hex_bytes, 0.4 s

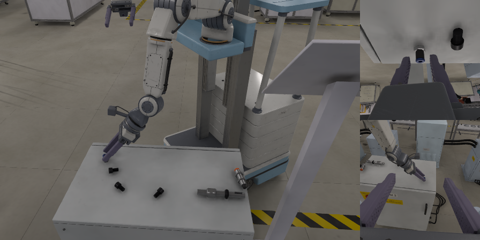R -230 276 1024, 3 35 -94, -100 4 -1, 80. L -250 610 667, -66 74 -10, 15 0 -99, 32. Camera 642, 0 58 82, 100 0 0

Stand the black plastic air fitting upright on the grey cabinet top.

800800800800800800000818803845800800800999
